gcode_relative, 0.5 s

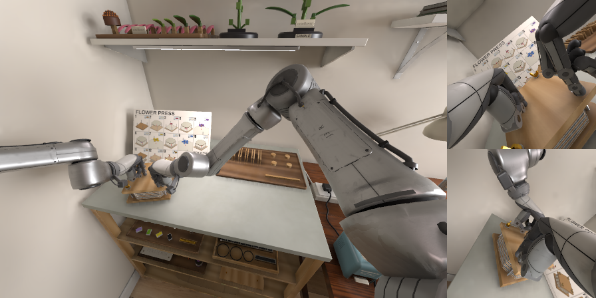R 639 94 92, 25 26 -93, 65 67 36, 0, tips 22 48 87, 20 47 132, 6 47 80, -11 43 71. L 730 159 85, 32 -18 -93, -81 45 -37, 0, tips 22 -48 87, 19 -51 134, 6 -47 80, -11 -43 71. Base. Head -17 34. Camera 138 -24 559, 79 -24 -56, -29 -96 0

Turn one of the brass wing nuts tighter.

T1 G91 G1 X1.8 Y0.5 Z-0.7
T1 M100 (index) -0.6 1.7 1.1
T2 M100 (index) 0.2 -1.2 -0.2
